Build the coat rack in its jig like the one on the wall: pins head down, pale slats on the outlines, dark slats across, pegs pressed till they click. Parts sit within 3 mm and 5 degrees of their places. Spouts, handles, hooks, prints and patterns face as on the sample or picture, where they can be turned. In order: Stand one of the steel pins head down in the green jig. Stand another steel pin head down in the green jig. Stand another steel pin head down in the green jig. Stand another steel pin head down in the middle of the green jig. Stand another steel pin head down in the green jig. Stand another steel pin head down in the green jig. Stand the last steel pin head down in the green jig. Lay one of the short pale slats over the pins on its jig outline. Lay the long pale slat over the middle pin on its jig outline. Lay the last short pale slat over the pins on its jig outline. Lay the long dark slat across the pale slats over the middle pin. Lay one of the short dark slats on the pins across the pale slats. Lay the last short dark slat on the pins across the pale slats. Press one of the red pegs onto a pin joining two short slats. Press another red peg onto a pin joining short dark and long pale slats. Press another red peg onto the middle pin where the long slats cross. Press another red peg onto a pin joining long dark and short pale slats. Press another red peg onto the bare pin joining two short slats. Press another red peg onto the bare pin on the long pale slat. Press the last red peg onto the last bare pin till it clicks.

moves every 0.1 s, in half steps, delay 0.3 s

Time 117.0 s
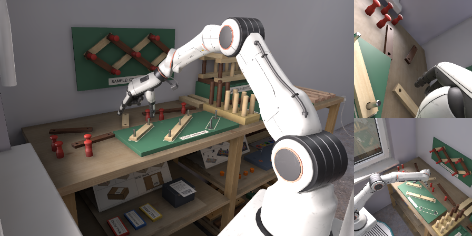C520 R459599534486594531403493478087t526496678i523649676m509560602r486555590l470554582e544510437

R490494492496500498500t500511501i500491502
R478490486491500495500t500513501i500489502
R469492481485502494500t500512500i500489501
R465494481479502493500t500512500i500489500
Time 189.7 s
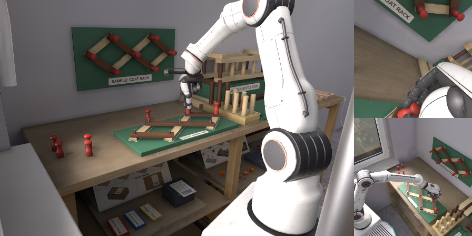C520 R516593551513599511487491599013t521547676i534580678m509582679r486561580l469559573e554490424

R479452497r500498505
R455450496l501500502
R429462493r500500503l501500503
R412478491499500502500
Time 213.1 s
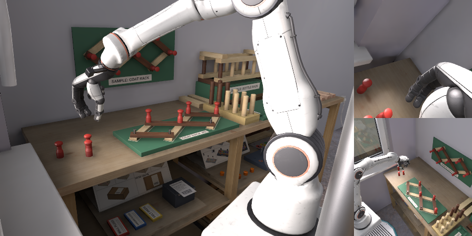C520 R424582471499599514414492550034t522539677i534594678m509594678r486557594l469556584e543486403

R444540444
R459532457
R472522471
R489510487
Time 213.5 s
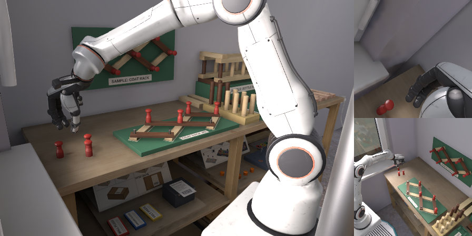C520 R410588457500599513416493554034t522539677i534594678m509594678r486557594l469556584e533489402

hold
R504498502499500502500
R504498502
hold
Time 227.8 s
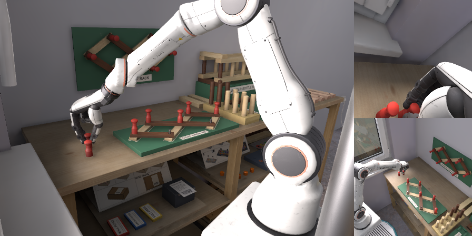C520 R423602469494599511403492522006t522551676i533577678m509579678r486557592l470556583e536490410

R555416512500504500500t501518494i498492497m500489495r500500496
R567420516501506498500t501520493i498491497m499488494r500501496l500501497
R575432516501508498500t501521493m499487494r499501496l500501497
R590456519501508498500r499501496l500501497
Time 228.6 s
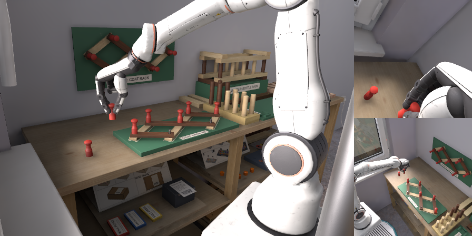C520 R448575474494599513405490528003t522553676i534576678m509579679r486558582l470558574e557482398

R604504523500508496500r499502499
R601514523500506496500
R598526521500506496500
R591540520499506497500
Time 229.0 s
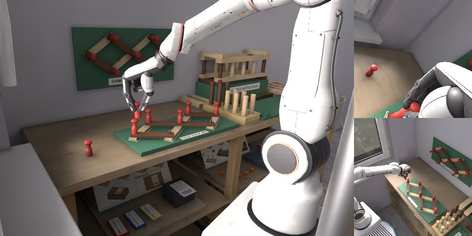C520 R470575479495599514406490534003t522553676i534576678m509579679r486559581l469559573e567480390

R581548519501504498500
R557544513
R537534507499502497500t499517494i498493497m499488494r500501499l500501500
R519518503t499519494i498492497m499487494
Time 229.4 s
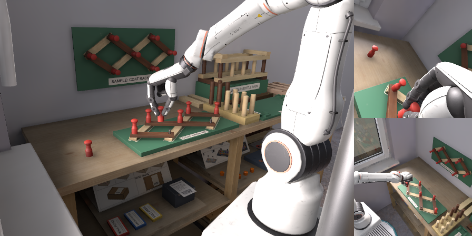C520 R490581484496599515408490537003t522553676i534576678m509579679r485560580l469559572e572480384

Rt499513496i498495498m499490495
R500500500501500498500
R500500500501500498500
Rm500490495
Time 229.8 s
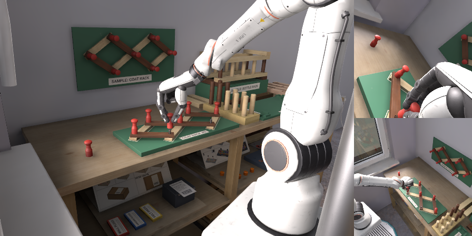C520 R497587486496599515408491538003t522553676i534575677m508579679r486561580l469560572e571480384

R500502500
R500506500
R500512500502500501500
R500514500
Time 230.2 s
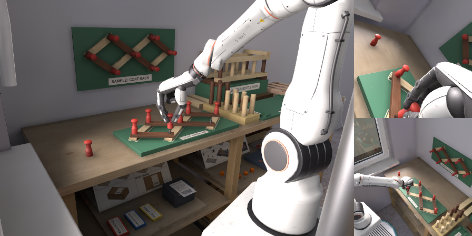C520 R497587486497599515408492538003t522553676i533576678m508579679r486561580l469560572e571480384

R501516498
R500516500
R500510500t498514495
Rt498516495i499494498m500489495
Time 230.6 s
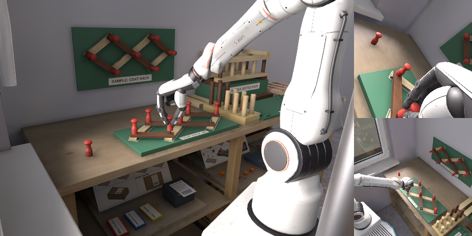C520 R496590486497599516408491538003t522553676i533576678m508579679r486561580l469560572e571480385

Rt499518494i498493498m500488494
Rt499520493i498492497m499487493
R501508498
R501516498
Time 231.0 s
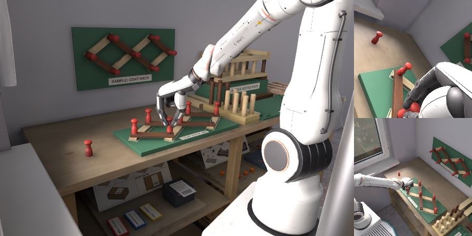C520 R496591486497599516408491538003t521553676i534575678m509579678r486561580l469560572e570480386

R502524501i498493497
R502530501
R503536499t503521493i498492497m501489495
R501530498
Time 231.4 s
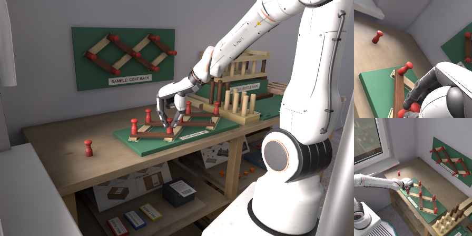C520 R496592486496599516408491538002t521553676i533575677m508578678r486561580l469560572e570480387

R501526498
R501512498
R501498498
R500500500
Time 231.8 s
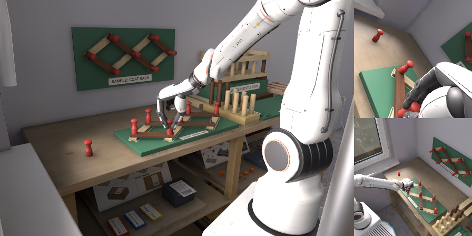C520 R496593486496598517408490538002t522553676i534575677m509578678r486561580l469560572e569480388

R500504500
Rt501518494i497492497
Rt502520492i497491496
hold
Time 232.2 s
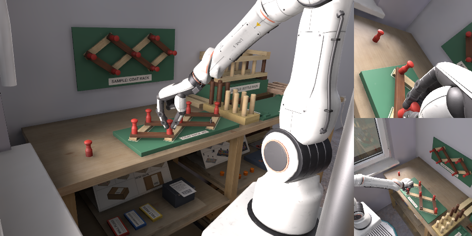C520 R496593486497599516408491538002t522554676i534576678m509579679r486561580l469560572e570480387

hold
R500502500t501510497i499495498m500494497
R500500500t500500501i500500501m500500501
Rt500499500i500501500m500501500
Rt500499500i500502500m500502500
Rt500499499i500503499m500502499
Rt500498500i500503500m500503500
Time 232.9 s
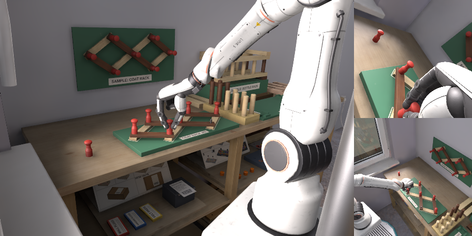C520 R496593486497599516408491538005t522552677i534576678m509580679r486561580l469560572e570480387

Rt500491500i501511500m500510499r500497504l501497503
R501496498t500484500i501516500m500514499r500496505l500498504
R501480498t500490500i499514500m500510499r500498508l501497508
R498462499t500497500i499506501m500504500r500499505l501499505
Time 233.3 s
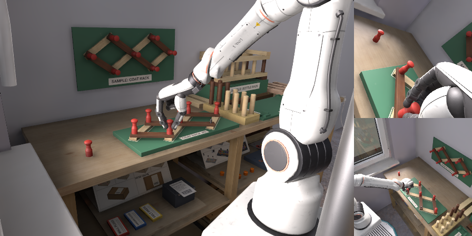C520 R496593486497599516408491538011t522550676i534580677m509583679r486561580l469560572e570480387

R483446493500502500500i499501501r500500503
R463438484r500500503l501500502
R437458473498508499500r500500503l500500502
R415482463497512501500r500500503l500500502
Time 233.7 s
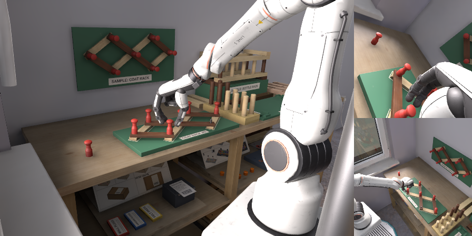C520 R496588486497599516408491538035t522538676i534595678m509595677r486557588l469556580e571480385

R412498461499512502500r500500503l500500502
R419500465499512502500r500500503l501500502
R423500465499512502500
R425498466499512502500l501499501
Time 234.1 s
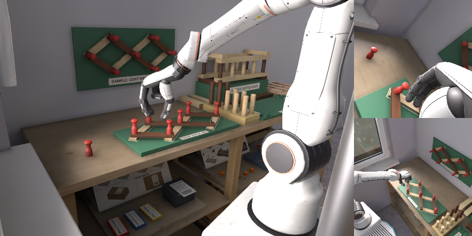C520 R481581479498599515411492544035t522539676i534594678m509595678r486557592l469556582e572480383

R427498467500512504500
R422500467500512504500
R417500464499512502500
R414504462499514502500
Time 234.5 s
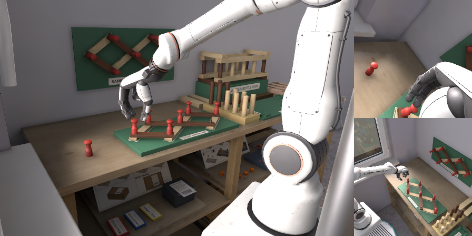C520 R465581472500599514415493553035t522539676i534594678m509595678r486557594l470556584e569480387

R412514461498516504500
R414528462498514504500
R419542465499512502500
R434546471499508502500
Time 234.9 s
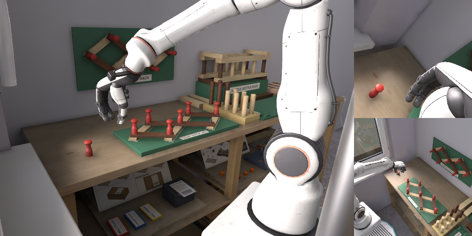C520 R446582464501599514421492561035t522539676i534594678m509595678r486557594l470555584e561481392

R454536480
R474522488
R491508495
hold
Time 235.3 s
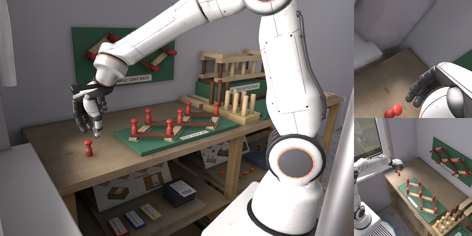C520 R430591457502599513426493567035t522539676i534594678m509595678r486557594l470555584e545484397

hold
hold
R504498502500502500500
R504500502
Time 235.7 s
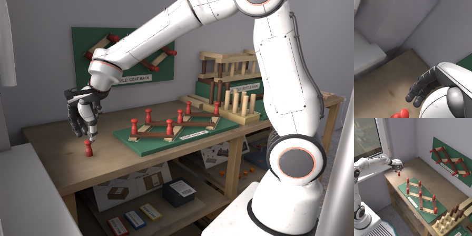C520 R427593456501599513426492567035t522539676i534594678m509595678r486557594l470555584e542485397

R503510499
R503520499
R503530499
R502536501
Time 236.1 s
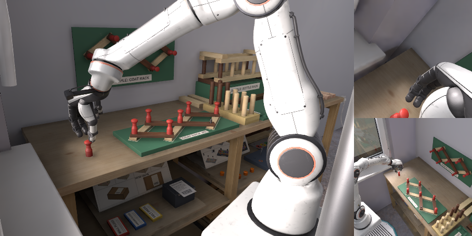C520 R427593456502599513427492568035t522539676i534594678m509595678r486557594l470555584e542485397

R502532501
R503524499
R503512499
hold
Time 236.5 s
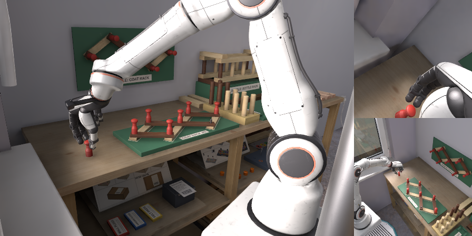C520 R427601456502599513427493568035t522539676i534594678m509595678r486557594l470555584e539486398

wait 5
R504496500
hold
hold
hold
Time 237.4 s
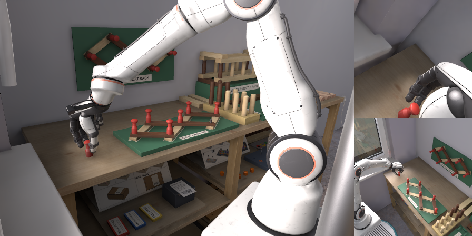C520 R427603456502599513427492568035t522539676i534594678m509595678r486557594l470555584e538487399

R502500501t500504500i500494500m500496500
hold
Rt500504500i500494499m500496500
Rt500503500i500494499m500496500
Rt499503500i500495500m500496500
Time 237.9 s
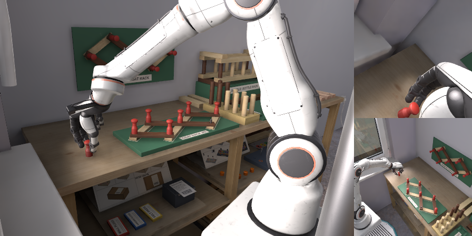C520 R428603456502599513427492568030t522541676i534591678m509593678r486557594l470555584e538487399

Rt499503500m500495500
Rt500504500i500496500m500495500
Rt500504500i500495500m500495500
Rt500504500i500495500m500495500
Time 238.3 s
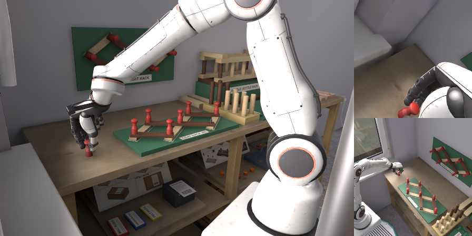C520 R428603456502599513427492568019t521545676i534584678m509587678r486557594l470555584e538487399

Rt500504500i500495500m500495500
Rt500504500i500495500m500495500
Rt500501500i499499500m500499500
Rt501508497i498497498m500497498r500500498l500500499
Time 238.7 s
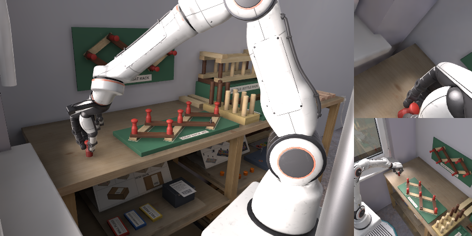C520 R428603456502599513427492568009t521550676i534579678m509581678r486557594l470555584e538487399

R503486499t502517494i498493497m499493496r500500496l501500496
R506470501t502522492i498490496m499490495r500500496
R521452511r500500496l501501496
R542444523i498490496r500500496l501501496
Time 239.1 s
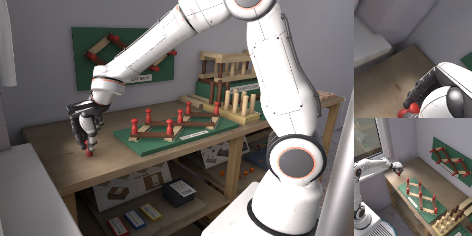C520 R428603456502599513427492568006t522551676i533577678m509579678r486557593l470555584e538487399

R560436533m500490495r500500496
R567430536r500501496l500501497
R574430540r500501496l500501497
R577436542
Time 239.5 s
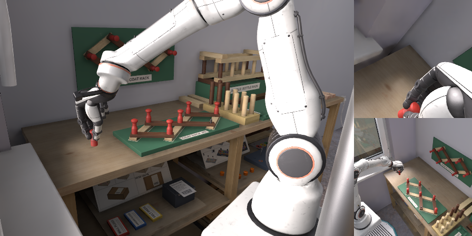C520 R434593459501599513427492568003t522553675i534576678m509579677r486557587l471556578e544484397

R583450545501500498500r499501496l500501497
R588462548
R593478551
R595488552501502498500t501519494r500502499l500501499
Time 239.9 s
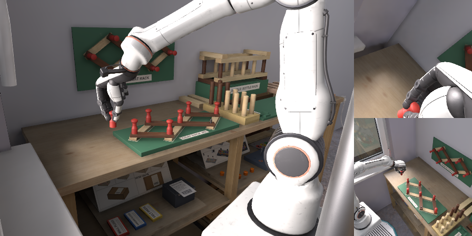C520 R449578468501599513427492567003t522553675i534576677m509579677r486558583l470557575e559481393

R593496551
R593498551
R595500552502500496500r499502499
R597498553
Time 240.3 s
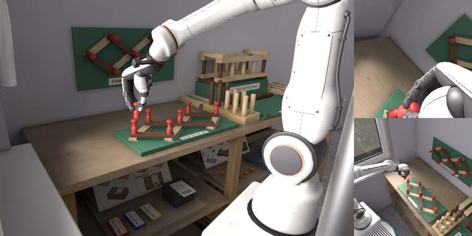C520 R469574479501599514427491568003t522553676i534576677m509579677r486559580l469559572e569480387

R597500553
R594500553
R594500553502500496500
R593502551
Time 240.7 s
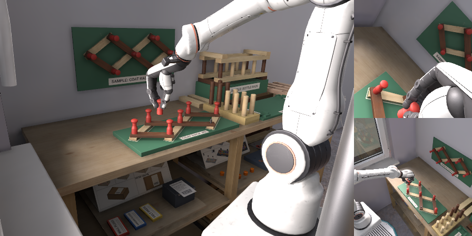C520 R489574490501599514427491568003t522554676i534576677m509579677r485561580l469559572e573480383

R595508552
R595514552
R593522551
R590530549502502496500
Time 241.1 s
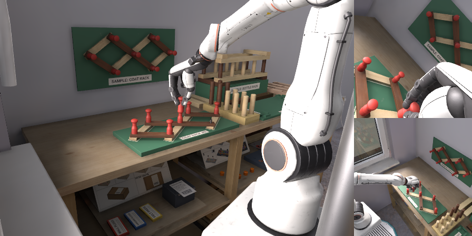C520 R509574502501599514427491567003t522554676i534576677m509579677r485561580l469559572e572480382

R586536547
R577536542
R558532532
R535524519
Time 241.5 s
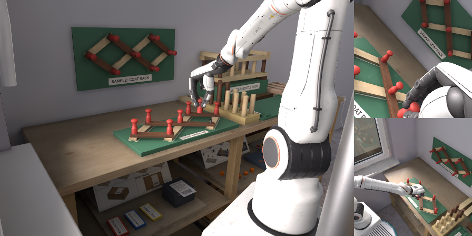C520 R529580513502599515427491568003t522554676i534576677m509579677r485561580l469559572e569480389

R519512508
hold
R499498497501500498500
hold
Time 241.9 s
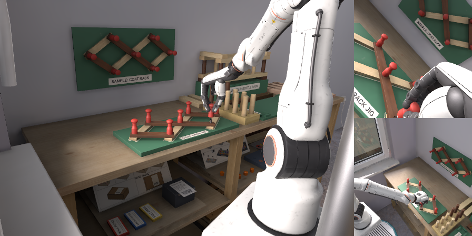C520 R540586520502599515427491568003t522554676i534576677m509579677r485561580l469559572e569481397

R498498499
hold
R500500500
R500506500
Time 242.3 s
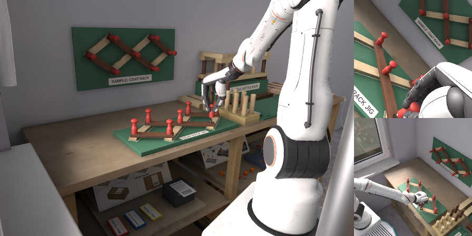C520 R540586520503599515427491568003t522554676i534576677m509579677r485561580l469559572e570481397

R500510500
R498514499
R498516499
R501518498
R501514498t500518494m499489495
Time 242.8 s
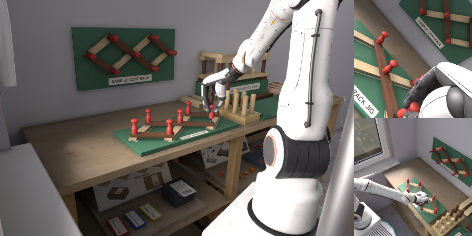C520 R540587520503599515427492568003t522554676i534576677m509579677r485561580l469559572e569481398

hold
R501506498
hold
hold
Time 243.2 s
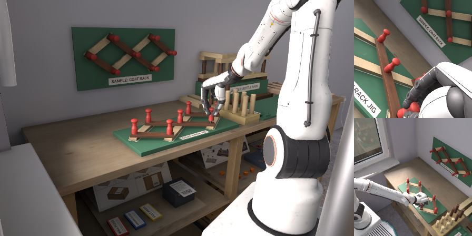C520 R540590520503599516427491568002t522554676i534576677m509579677r485561580l469559572e569481400

R501518498
R501530498
R501534498
R501534498t502519493m499491496
R501534498
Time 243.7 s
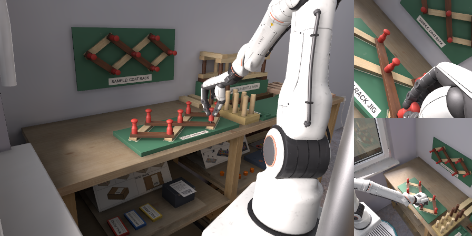C520 R540591520502599516427491568002t522554676i534576677m509578677r485561580l469559572e569481400

R501526498
R502510501
R502496501
hold
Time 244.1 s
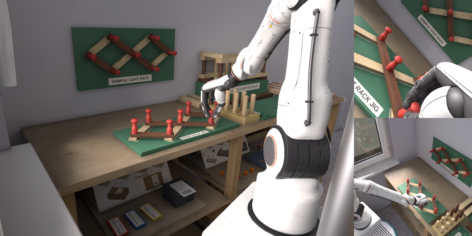C520 R540593520502599516427490568002t521554675i534575677m508578677r485561580l469559572e569481401

R502502501
hold
R500502500
hold
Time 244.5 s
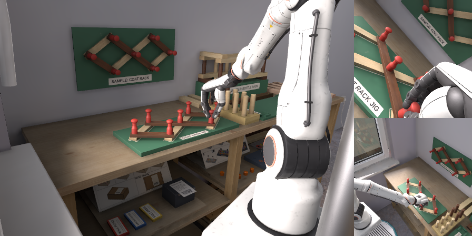C520 R540593520502599515427491568002t521554675i534576677m508578677r485561580l469559572e569481401

hold
R502500501t502514496i498493498m500493497
Rt501505499i499498499m500498499
Rt500499500i500501500m500501500
R500500500t500499500m500501500
Rt500498500i500502500m500502500
Rt500498500i500503500m500502500
Rt500494500i500508500m500507500r500499502l500499502
R500496500t500488500i500515500m500513500r500500505
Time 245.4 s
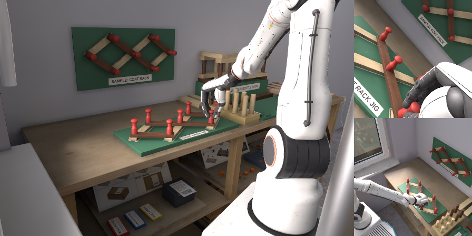C520 R540593520503599515427491568005t521552676i535577678m508580678r485561580l469559572e569481401

R500482500i499516500m501512500r500498505l501497507
R500464500i499508500m501507500r501496506l501499504
R504440502m501502500r500497506l501498507
R508422507r500500503l501499506
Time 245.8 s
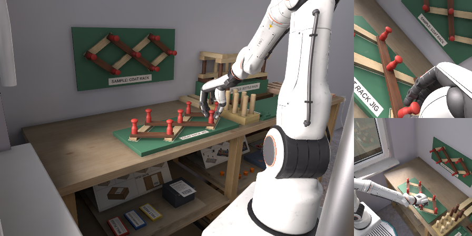C520 R540593520503599515427491568020t521545676i535586677m508588678r485560582l468558574e569481401

R513412514t500500501i500499501r500500503l501499505
R519412524r500500503
R534444542r500500503
R545478556r500500503
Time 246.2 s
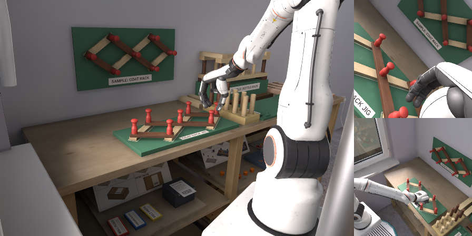C520 R541581521503599516427491568034t521539676i534594677m509594678r486557589l469555582e570481396

R538504551
R526508535
R514506517
hold
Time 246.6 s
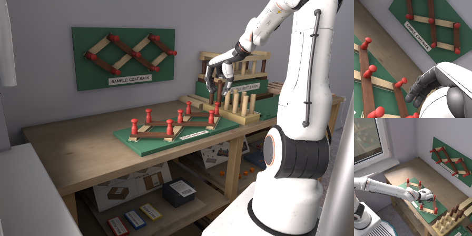C520 R548569529503599515427492568034t521539677i534594678m509594678r486557593l470555584e570481401

hold
hold
hold
R499500497
